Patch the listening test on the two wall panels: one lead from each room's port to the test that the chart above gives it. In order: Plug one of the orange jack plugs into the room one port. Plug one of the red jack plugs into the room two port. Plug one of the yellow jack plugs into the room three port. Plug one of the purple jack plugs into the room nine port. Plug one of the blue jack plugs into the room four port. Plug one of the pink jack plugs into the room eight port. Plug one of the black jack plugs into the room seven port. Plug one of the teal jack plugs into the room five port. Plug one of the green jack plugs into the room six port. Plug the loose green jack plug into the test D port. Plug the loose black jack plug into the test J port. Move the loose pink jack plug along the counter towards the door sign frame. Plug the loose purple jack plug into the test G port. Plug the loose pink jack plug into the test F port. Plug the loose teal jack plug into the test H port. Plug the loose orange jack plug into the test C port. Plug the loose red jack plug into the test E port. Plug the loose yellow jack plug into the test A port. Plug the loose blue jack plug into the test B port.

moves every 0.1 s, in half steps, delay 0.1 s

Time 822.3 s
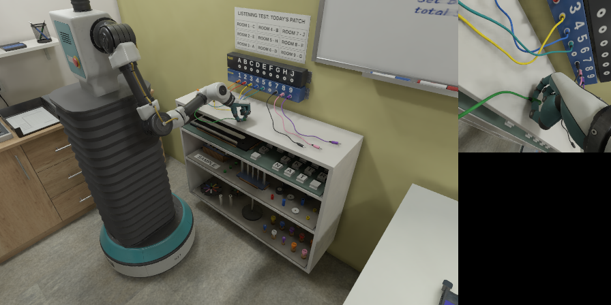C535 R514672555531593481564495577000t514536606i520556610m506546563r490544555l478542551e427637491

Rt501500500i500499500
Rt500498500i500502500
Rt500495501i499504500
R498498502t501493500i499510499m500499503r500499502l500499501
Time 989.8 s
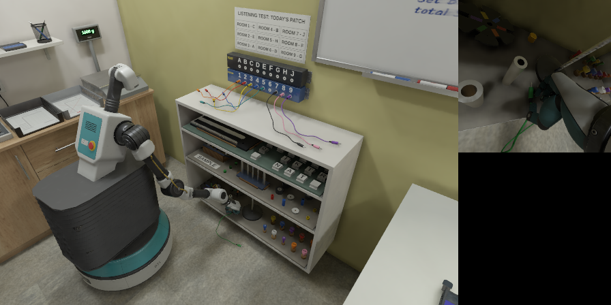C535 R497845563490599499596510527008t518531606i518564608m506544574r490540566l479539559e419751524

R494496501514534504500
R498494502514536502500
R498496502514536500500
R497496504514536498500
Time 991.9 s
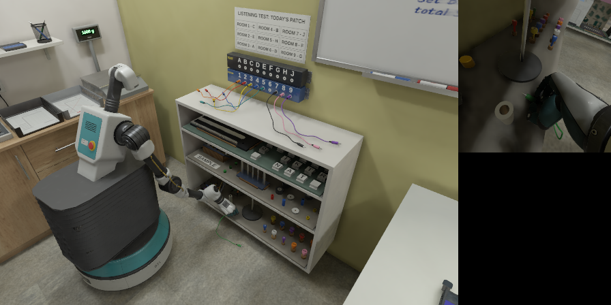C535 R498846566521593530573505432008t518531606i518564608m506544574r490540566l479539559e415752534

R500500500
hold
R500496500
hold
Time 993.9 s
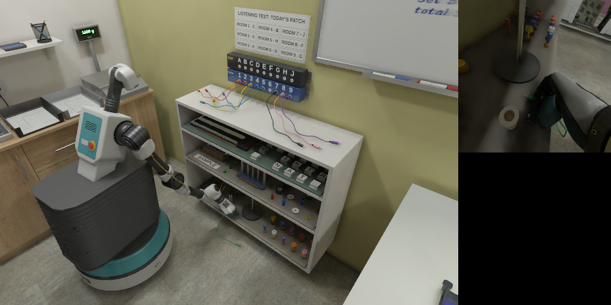C535 R498847566524593528568505427008t518531606i518564608m506544574r490540566l479539559e417750539

R498498500
hold
hold
R498498500i500499501
R498500500
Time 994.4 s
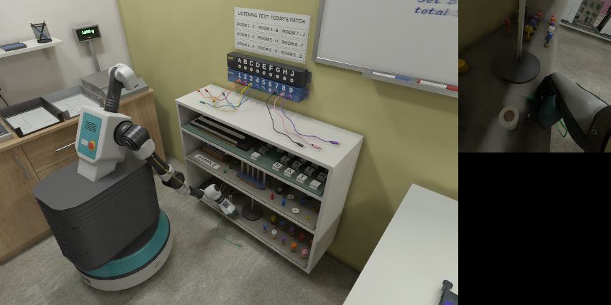C535 R499847566524593528568504427007t518531606i518563607m506544574r490540566l479539559e417750540

hold
hold
Rt499505500i500496502
Ri500496501
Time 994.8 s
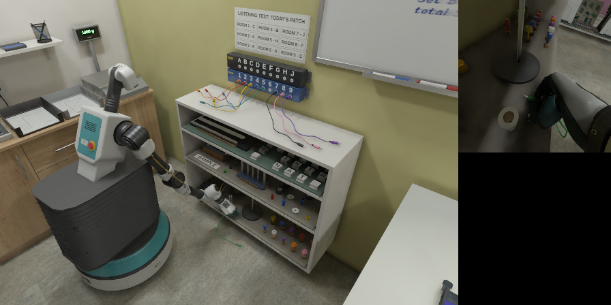C535 R499847566525593528568504427007t518531606i518562607m506544574r490540566l479539559e418750540

Rt500504500i500496501
Rt500501500i500495500
Rt500497500i500499500
Rt501501498i501497499m500500499r500500499l500501499
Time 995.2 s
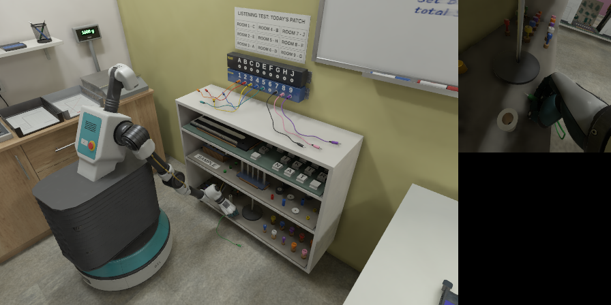C535 R499847566525593528568504427002t517535607i518560608m506544574r490540566l479539559e418750540

Rt501506496i501494497m500500497r500500497l500500498
Rt501508496i501492497l501500497
Ri501493497m500500497r500500497l501501497
Rt501507497i502493497m500500497r500500497l501501497
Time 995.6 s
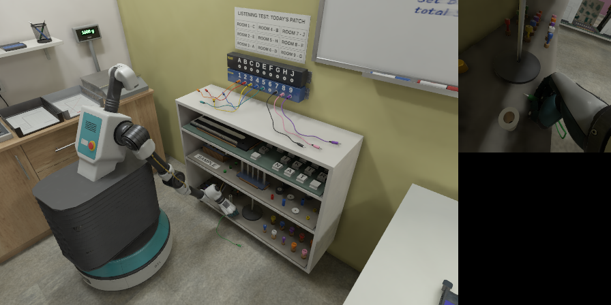C535 R499847566524593528568504427000t518536605i519558606m506544572r490540564l479539557e418750540

Rm500500497r500500497
Ri501492497m500500497r500500497l500500498
Rm500500497r500500497l500500498
Rt501506498m500500497l500500498
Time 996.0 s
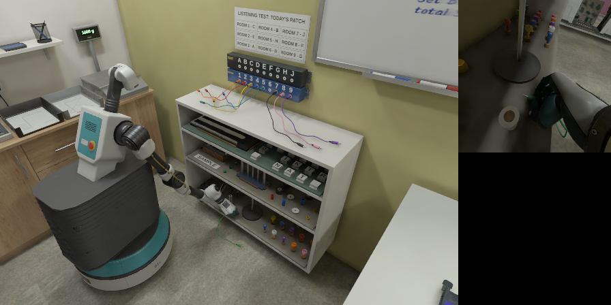C535 R499847566524593528568504427000t518537605i520558606m506544568r491540560l479540554e418750540

hold
R494496499t501509496i502490495m500500497r499501499l500501499
R493482495502498500500t502515492i503485491m500501498
R487468488502496500500t502516491i503484490
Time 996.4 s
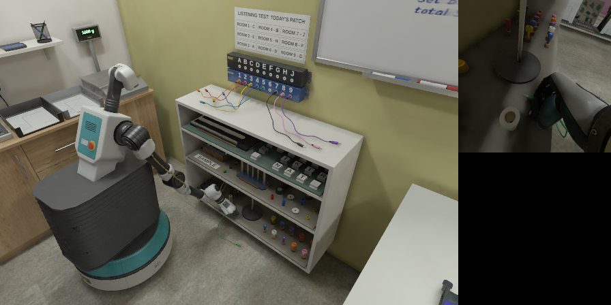C535 R499847566524593528568504427000t518536605i519557607m506544565r490540558l479540552e418750540

R476462470500490500500t502512494i502487493m500501499r500501499l500501499
R462464454500484500500t501508497i501491496m500501499r500501498
R453470443500478500500i502491495r500501499
R452470441500472500500t502510495i502489494r500502499
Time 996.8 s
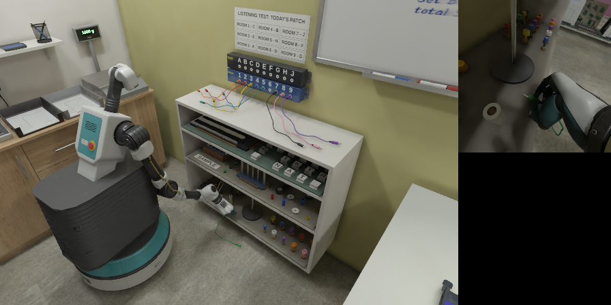C535 R494841561522593530573505432000t517536606i518557608m506545563r490541557l478542551e409754523

R455472443500468498500t502511494i502489493
R460474450500464498500t502510495
R464476455500464500500t502511494
R466476455502464500500t502507497i502492495
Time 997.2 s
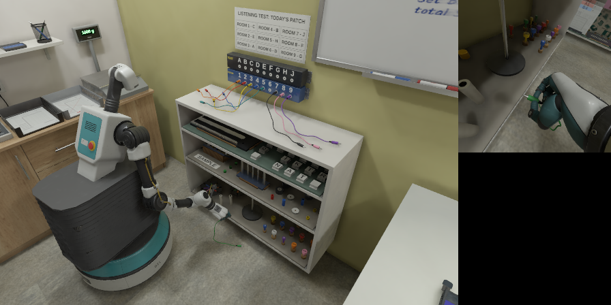C535 R484836549514593534587505452000t517536606i518557608m506546562r490543556l478542551e401752499

R464476453502464500500
R464474453500462500500
R470468457500462500500t501507497
R473460462500464500500
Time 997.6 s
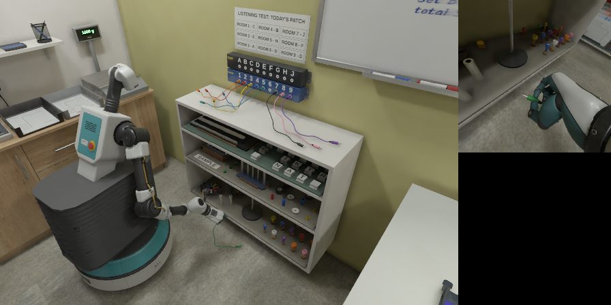C535 R476831539504593537597505477000t518536606i519557608m506546562r490543556l478542551e399743481

R475454462500464500500
R475452464502464500500
R478458469502468498500
R485468478500476498500t502508497
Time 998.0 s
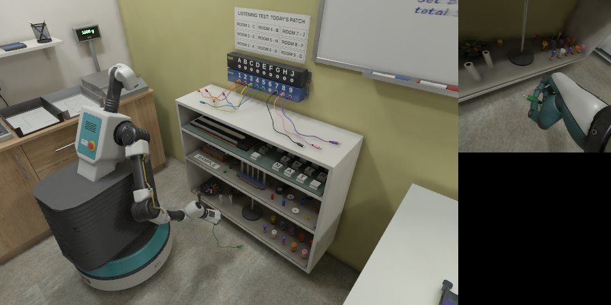C535 R470822531493593537600505504000t517536606i519557608m506546562r490543556l478542551e404729465

R488474482500482500500t502509496i501491494
R490476486500484500500t502507497i501492495e555448483
R489482488500486500500t501508497e558448492
R489488490500490502500t501508496e549460499
